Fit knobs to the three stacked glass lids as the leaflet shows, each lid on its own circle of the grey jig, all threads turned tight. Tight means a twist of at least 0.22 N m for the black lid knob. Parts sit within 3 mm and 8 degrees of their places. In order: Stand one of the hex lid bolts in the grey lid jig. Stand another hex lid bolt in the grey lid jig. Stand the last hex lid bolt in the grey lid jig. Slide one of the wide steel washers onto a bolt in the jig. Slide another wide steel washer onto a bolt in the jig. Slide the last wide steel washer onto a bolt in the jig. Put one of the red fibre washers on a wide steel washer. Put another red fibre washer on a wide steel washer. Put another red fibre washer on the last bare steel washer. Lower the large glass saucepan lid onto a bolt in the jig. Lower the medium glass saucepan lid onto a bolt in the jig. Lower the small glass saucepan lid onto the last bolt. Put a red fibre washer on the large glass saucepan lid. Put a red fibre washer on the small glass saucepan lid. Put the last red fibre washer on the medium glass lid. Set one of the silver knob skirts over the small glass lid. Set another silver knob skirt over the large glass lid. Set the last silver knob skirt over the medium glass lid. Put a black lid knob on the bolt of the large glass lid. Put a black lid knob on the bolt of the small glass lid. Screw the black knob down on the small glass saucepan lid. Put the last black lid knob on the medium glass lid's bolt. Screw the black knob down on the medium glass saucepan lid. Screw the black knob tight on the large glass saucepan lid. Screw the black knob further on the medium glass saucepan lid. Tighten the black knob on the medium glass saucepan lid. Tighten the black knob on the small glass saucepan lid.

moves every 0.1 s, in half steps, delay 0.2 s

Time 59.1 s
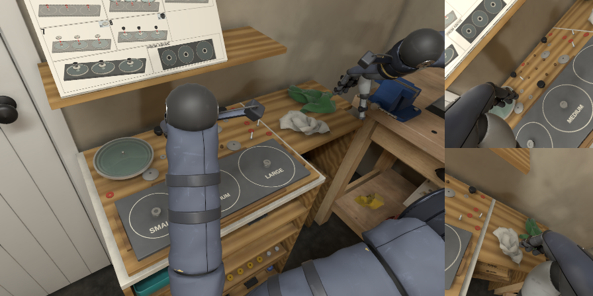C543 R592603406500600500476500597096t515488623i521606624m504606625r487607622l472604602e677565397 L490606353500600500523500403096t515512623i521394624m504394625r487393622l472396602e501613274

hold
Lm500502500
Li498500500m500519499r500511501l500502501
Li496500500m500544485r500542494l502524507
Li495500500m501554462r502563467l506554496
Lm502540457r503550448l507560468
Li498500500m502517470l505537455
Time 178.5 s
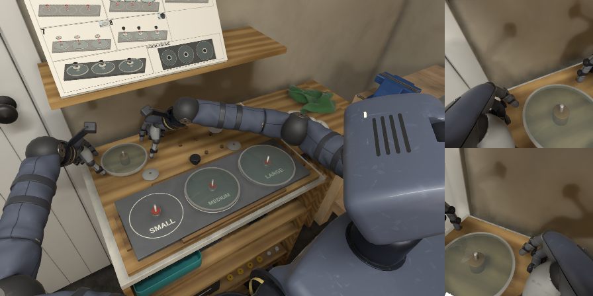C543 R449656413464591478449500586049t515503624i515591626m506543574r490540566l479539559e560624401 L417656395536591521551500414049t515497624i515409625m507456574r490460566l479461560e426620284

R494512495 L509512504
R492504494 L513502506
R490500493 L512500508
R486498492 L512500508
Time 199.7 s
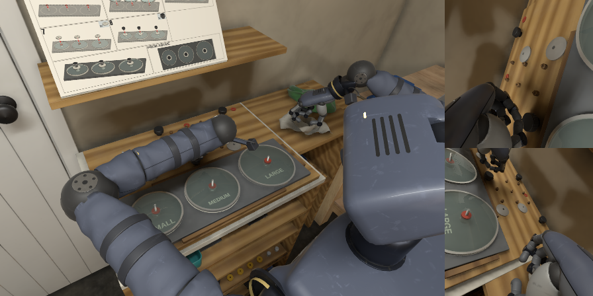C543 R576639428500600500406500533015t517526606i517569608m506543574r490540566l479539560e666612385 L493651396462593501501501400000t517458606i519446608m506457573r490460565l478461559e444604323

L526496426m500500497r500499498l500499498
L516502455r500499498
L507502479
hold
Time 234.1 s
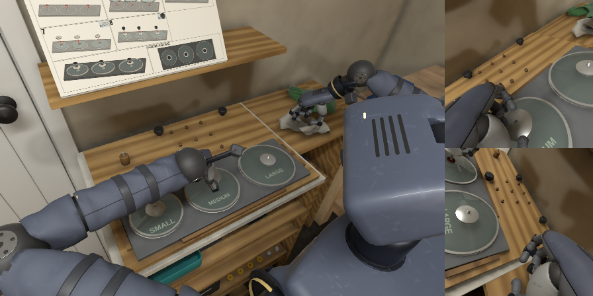C543 R576639428500600500406500533015t517526606i517568608m507543574r490540566l479539560e666612385 L502649377532594508519502402027t517481607i517423608m507455563r490457556l478459551e430601296

L501504498497500501500
L502506496495500502500
L503506499495500502500
L503506499495500502500
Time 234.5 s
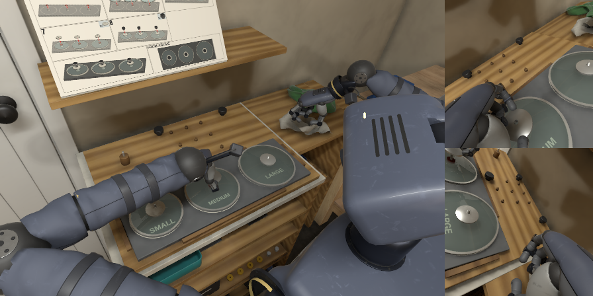C543 R576639428500600500406500533015t517526606i517568608m507543574r490540566l479539560e666612385 L502650376531595507519501402027t517481607i517423608m507455563r490457556l478459551e430600296

L500508500
L499508502
L499508502
L500508500
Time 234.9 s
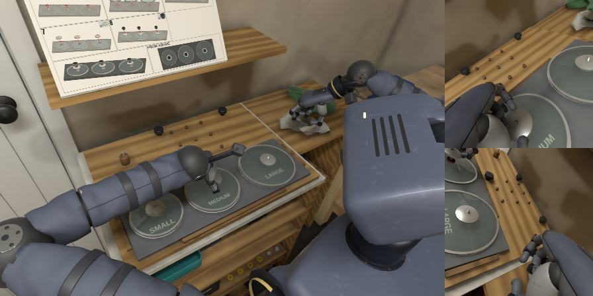C543 R576639428500600500406500533015t517526606i517568608m507543574r490540566l479539560e666612385 L503651376530595504519498402027t517481607i517423608m507455563r490457556l478459551e430601298

L500506500
hold
hold
L501500498
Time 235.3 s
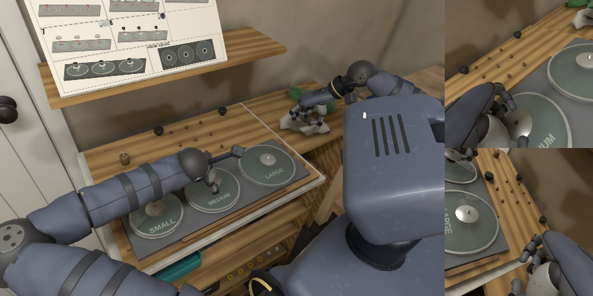C543 R576639428500600500406500533015t517526606i517568608m507543574r490540566l479539560e666612385 L503653376530595504519498402027t517481607i517423608m507455563r490457556l478459551e430601298

L501502498
L500512500
L500522500t500496499i501506499e499506502
L500518500t500499500i500502500
L500506500500502500500t500501500i500499500
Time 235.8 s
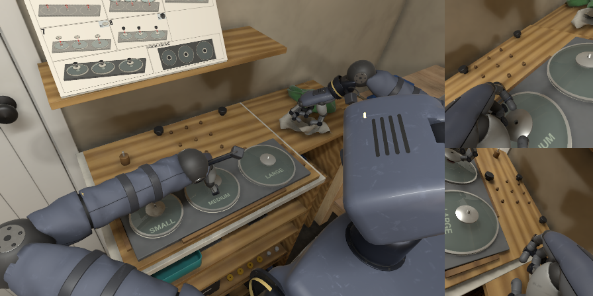C543 R576639428500600500406500533015t517526606i517568608m507543574r490540566l479539560e666612385 L503655376530595504519498402027t517481607i517423608m507455563r490457556l478459551e430602298

Lt499502500i499497500
L498496499500500500500t499504502i499496503
L498486499
L500476500t500503504i500498504m500501505r500500503l500501504
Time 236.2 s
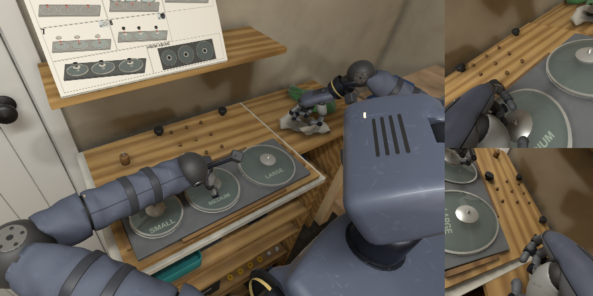C543 R576639428500600500406500533015t517526606i517568608m507543574r490540566l479539560e666612385 L503656376530595503518498402029t516483607i516422608m507455563r490457556l478459551e430602298

L499468502499500506500t500506510i500491513m500502507r500501504l500501503
L494466504498500514500t500514515i500488514m500502507r500502507l501502505
L490464509498500525500t498514511m500500506r500501504l500500503
L486466511496500533500t502509505i500494502r500499503l500500503
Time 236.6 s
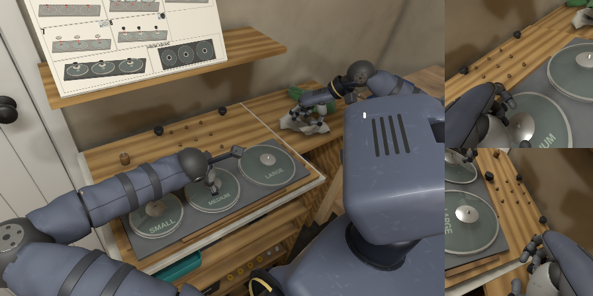C543 R576639428500600500406500533015t517526606i517568608m507543574r490540566l479539560e666612385 L502651377528596503518498402040t516489616i515413620m507457569r490458559l478460554e431598299

L486470511495500535500t502503501i500497501m499499503r500500502l500500502
L490478509496500529500t500502500r500500502e527454527
L493486506496500518500t499501500m500500501l501500501
Lt499501500r500500501l501500501
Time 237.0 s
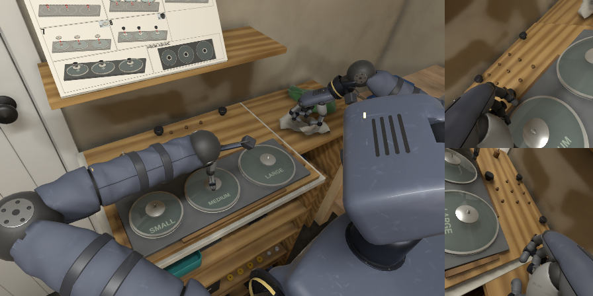C543 R576639428500600500406500533015t517526606i517568608m507543574r490540566l479539560e666612385 L499644379505600501519500402056t517501624i515404625m506457574r490459564l478460558e436588305

Lr500501501
Ll500500501
hold
Lt500501500i501498500m500500504
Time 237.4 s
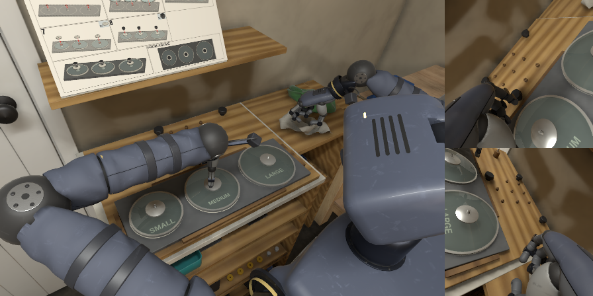C543 R576639428500600500406500533015t517526606i517568608m507543574r490540566l479539560e666612385 L498643379500600499519499402057t515502624i515404626m506457574r490460566l479460559e438587306

Lt500504500i503495500m499498521
Lt500507500i506492499m498478542l501501500
Lt500508499i507493499m499445544
Lm501447527
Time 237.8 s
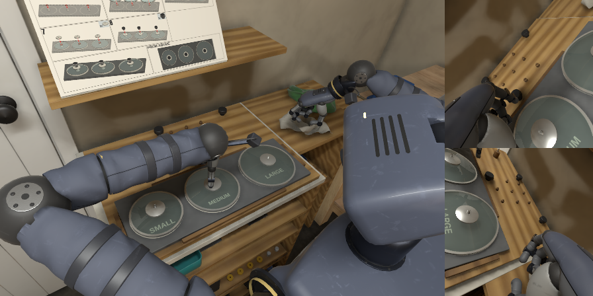C543 R576639428500600500406500533015t517526606i517568608m507543574r490540566l479539560e666612385 L498643379500600499519500402066t515507624i519398625m505453599r490460566l478461559e438587306

Lm502461507
Lm501483499
hold
Lm500497500
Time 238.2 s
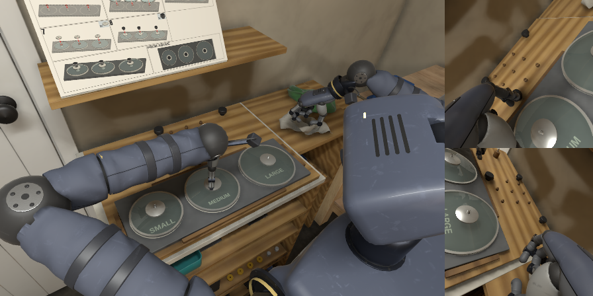C543 R576639428500600500406500533015t517526606i517568608m507543574r490540566l479539560e666612385 L498643379500600499519499402096t515512623i523396625m506396625r490460566l479461559e438587306

Rt501498504i500504505m499500504
Rt501488514i500516515m499502521
Rt501475518i504529516m498522542
Rt500470512i504528509m500555544
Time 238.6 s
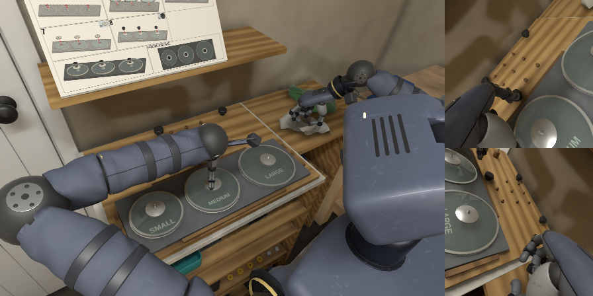C543 R576639428500600500406500533021t518522612i517575616m506542582r490540566l479539560e666612385 L498643379500600499519499402096t515512623i523396625m506393625r490460566l479461559e437587306

Rt498476503i506519501m501553527
Rt497487499m502539507
Rt498493499i503503499m501517500
hold
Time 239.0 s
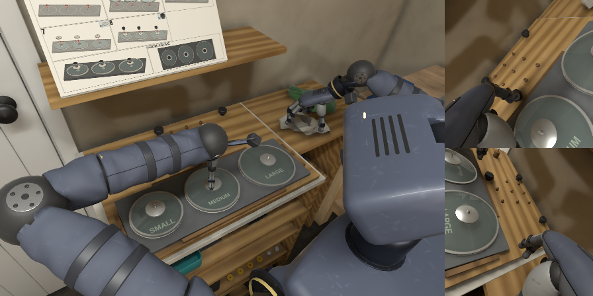C543 R576639428500600500406500533096t516491624i523605625m506599626r490540566l479539560e666612385 L498643379500600499519499402096t515512623i523396625m506393625r490460566l479461559e437587306

hold
Ri500503499
hold
hold
Le491530505
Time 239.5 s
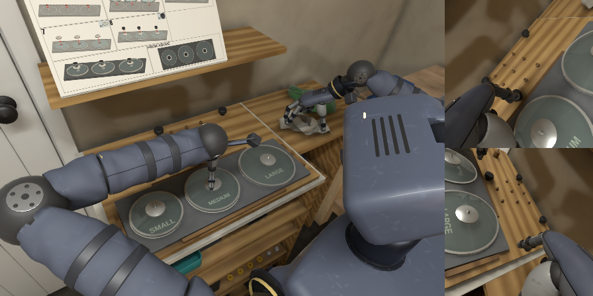C543 R576639428500600500406500533096t515488623i524603625m506606626r490540566l479539560e666612385 L498643379500600499519499402096t515512623i523396625m506393625r490460566l479461559e437587306

Le486560511
Le485572513
Le493570516
Le495568515
